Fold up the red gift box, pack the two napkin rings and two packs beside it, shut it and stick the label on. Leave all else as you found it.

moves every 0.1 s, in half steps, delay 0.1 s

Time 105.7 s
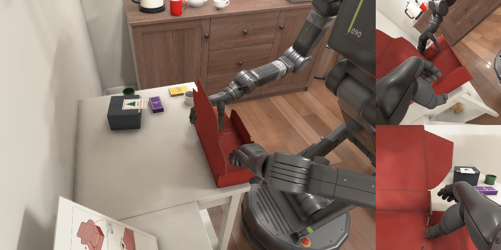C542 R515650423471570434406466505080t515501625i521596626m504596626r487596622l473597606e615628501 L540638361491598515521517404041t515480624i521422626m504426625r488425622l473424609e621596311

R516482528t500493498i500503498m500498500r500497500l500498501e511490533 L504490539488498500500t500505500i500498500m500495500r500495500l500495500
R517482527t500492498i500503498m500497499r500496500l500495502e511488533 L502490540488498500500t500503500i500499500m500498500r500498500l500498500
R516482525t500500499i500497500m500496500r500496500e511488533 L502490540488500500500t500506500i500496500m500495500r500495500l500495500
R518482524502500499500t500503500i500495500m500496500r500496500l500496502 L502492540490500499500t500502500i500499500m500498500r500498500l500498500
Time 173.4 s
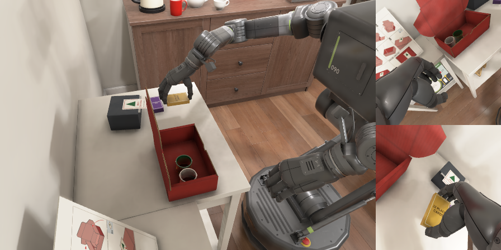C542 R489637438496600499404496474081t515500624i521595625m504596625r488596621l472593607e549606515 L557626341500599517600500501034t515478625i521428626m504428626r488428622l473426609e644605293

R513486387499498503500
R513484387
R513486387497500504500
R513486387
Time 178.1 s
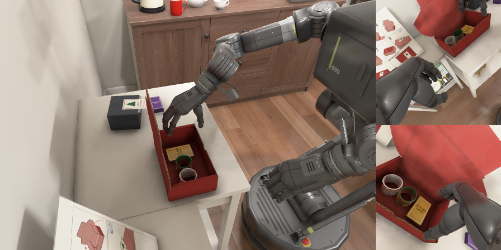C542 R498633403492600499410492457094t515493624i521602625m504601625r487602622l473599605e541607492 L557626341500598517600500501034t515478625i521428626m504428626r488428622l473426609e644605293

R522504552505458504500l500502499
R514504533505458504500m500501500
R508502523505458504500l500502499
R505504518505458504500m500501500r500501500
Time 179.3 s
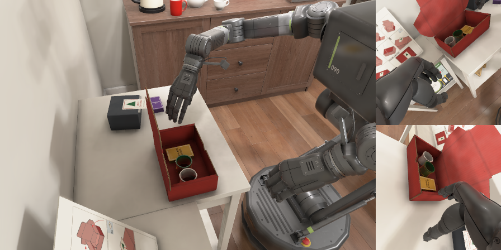C542 R492637428484599498475494403096t515490624i521603625m504603625r487604622l473601604e547602516 L557626341500598517600500501034t515478625i521428626m504428626r488428622l473426609e644605293

R443508575506458506500
R445508574506458506500i500501500
R445508574506458506500t500499500l500501499e483484478
R445508574505458504500m500501500l500501499
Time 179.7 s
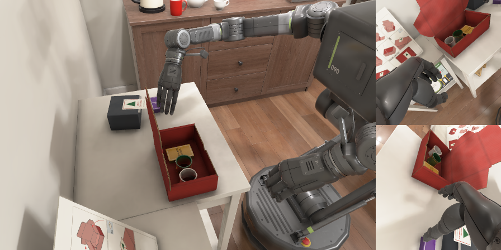C542 R482639441482598497499496400096t515490624i521604625m504604625r487605622l472602603e547601515 L557626341500598517600500501034t515478625i521428626m504428626r488428622l473426609e644605293

R443506575506458506500
R457506558505466504500
R477502533
hold
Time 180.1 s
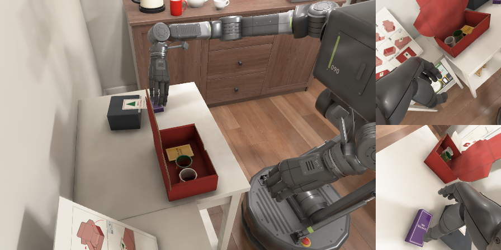C542 R471640455481598494528499404096t515489623i521603625m504605625r487605622l473600605e541597506 L557626341500599517600500501034t515478625i521428626m504428626r488428622l473426609e644605293

R501498502501500502500
hold
hold
hold
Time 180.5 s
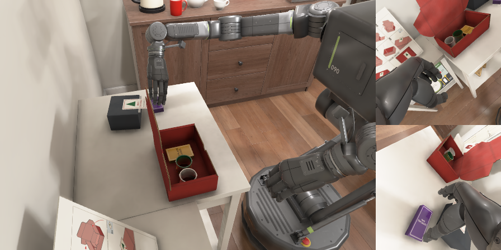C542 R470641456480598494528500404096t515489623i521603625m504605625r487605622l473600605e541597506 L557626341500598517600500501034t515478625i521428626m504428626r488428622l473426609e644605293

hold
R498530513500498500500
R494562522
R494572526
R495552519
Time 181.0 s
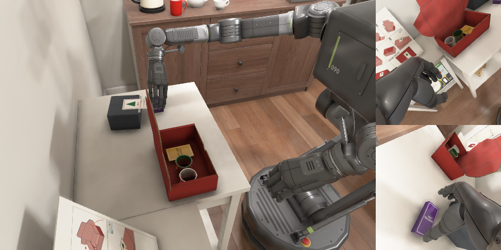C542 R469649458480598494529500404096t515489623i521603625m504605625r487605622l473600605e541599505 L557626341500598517600500501034t515478625i521428626m504428626r488428622l473426609e644605293

R499534514
R500526509
R501514506
hold
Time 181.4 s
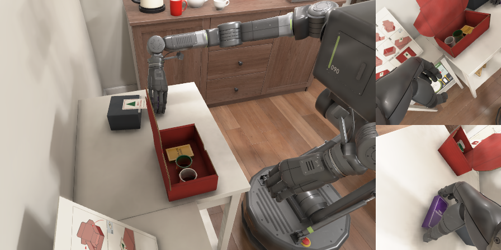C542 R469656461480598494529500404096t515489623i521603625m504605625r487605622l473600605e542602503 L557626341500598517600500501034t515478625i521428626m504428626r488428622l473426609e644605293

hold
Rt500505501i500499500m500497500r500497500l500496502
Rt500511501i500493500m500492500r500492500l500495503
Rt500514501i500490500m500488500r500488500l500495502
Ri500492499m500488500r500489500l500496502
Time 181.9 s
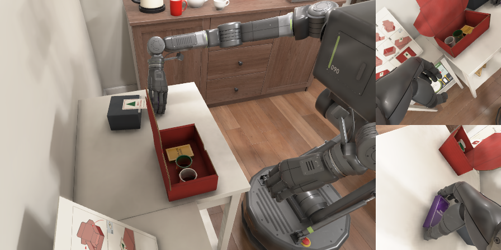C542 R469656461480598494529500404091t515495625i521599626m504601625r487601622l473596606e542602502 L557626341500598517600500501034t515478625i521428626m504428626r488428622l473426609e644605293

Rt500501500i500503500m500501500r500497500l500501500
Rt500508501i500501501m500503500
Rt500515501i499497501m500501500
Rt500515501i499494501m500497500r501498500
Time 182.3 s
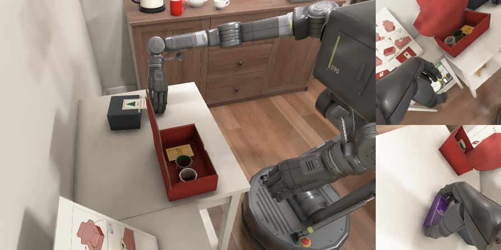C542 R469656461480598494529500404082t516501625i521597626m504597625r487595622l473595607e542602502 L557626341500598517600500501034t515478625i521428626m504428626r488428622l473426609e644605293

Rt500515500i500491501m500494500l499500500
Rr501496500l499498501
Rt499514500
hold
Rm500496500r500496501
hold
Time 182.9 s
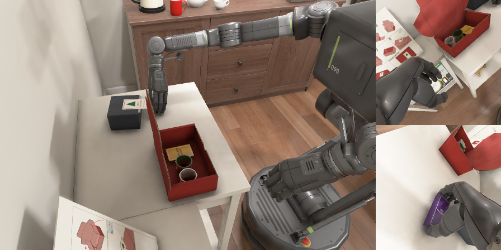C542 R469656461480598494529500404079t516502625i521595626m504595625r488595621l472592608e542602502 L557626341500598517600500501034t515478625i521428626m504428626r488428622l473426609e644605293

R503488498
R503474494r500497500
R508452482
R514432467500504500500e501478522
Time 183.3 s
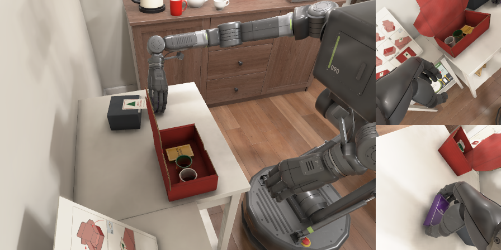C542 R469653460480598494529500404079t516502625i521595626m504595625r487595622l472592608e542601504 L557626341500598517600500501034t515478625i521428626m504428626r488428622l473426609e644605293

R526426451500512500500
R540438441498526501500
R553450434498536501500
R559456430497540502500
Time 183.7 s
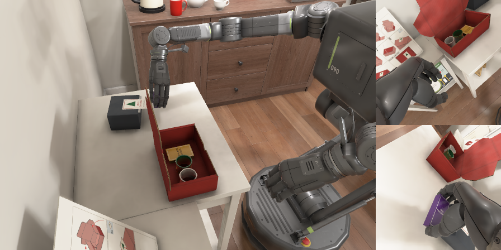C542 R474641450479598496518500402079t516502625i521595626m504595625r487595622l472592608e545599512 L557626341500598517600500501034t515478625i521428626m504428626r488428622l473426609e644605293

R557462429496540500500
R550468433496542500500
R534478442497542499500
R518486454498542501500
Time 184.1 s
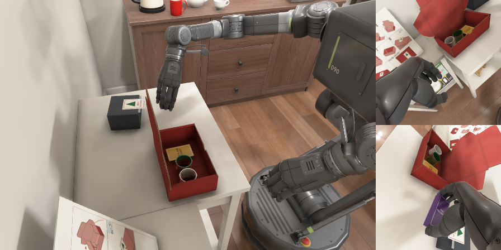C542 R484634437478598501490499401079t516502625i521595626m504595625r487595622l472592608e547599516 L557626341500598517600500501034t515478625i521428626m504428626r488428622l473426609e644605293

R506494462496542500500
R503498464496542500500
R503498464497542502500
R501498465498542501500e486498471
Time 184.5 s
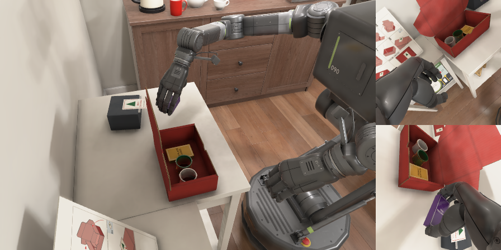C542 R485634429479598505462497407079t516502625i521595626m504595625r487595622l472592608e545599513 L557626341500598517600500501034t515478625i521428626m504428626r488428622l473426609e644605293

R501498465498542501500
R501498465498542501500
R503500464498542501500
R504496461498542501500
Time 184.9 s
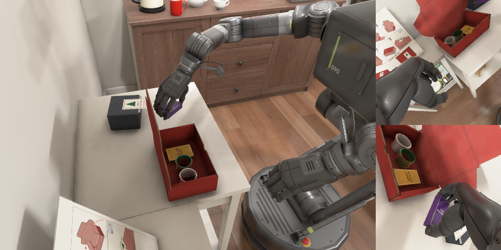C542 R485634422480597511438496422079t516502625i521595626m504595625r487595622l472592608e542600506 L557626341500598517600500501034t515478625i521428626m504428626r488428622l473426609e644605293

R510496449498542501500
R518494433498542501500
R523494418498542501500
R526490415498542501500
